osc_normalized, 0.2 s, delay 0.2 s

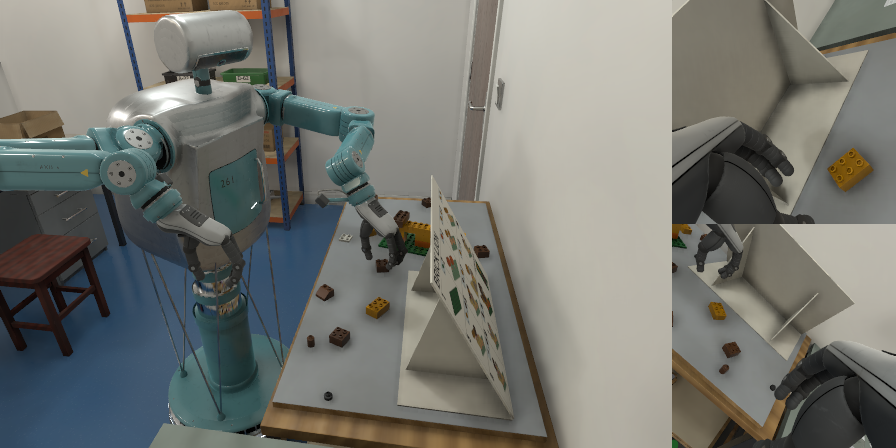R 373 -370 226, 0 -1 -100, 97 26 0, 43, tips 15 18 125, 21 76 125, 4 76 125. L 560 -51 116, -1 0 -100, -98 22 1, 42, tips 15 -18 124, 21 -75 125, 4 -75 125. Base. Camera 855 -857 659, -40 79 -47, 90 43 -4

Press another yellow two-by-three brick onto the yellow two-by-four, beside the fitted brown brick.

[0.000, 0.000, 0.000, 0.000, 0.000, 0.000, 0.09, 0.000, 0.000, 0.000, 0.000, 0.000, 0.000, 0.000, 0.000, 0.000, 0.027, -0.102, -0.089, 0.003, -0.005, -0.015, 0.13, 0.000, 0.000, 0.000, 0.000, 0.000, 0.000, 0.000, 0.000, 0.000, 0.000, 0.000, 0.000]
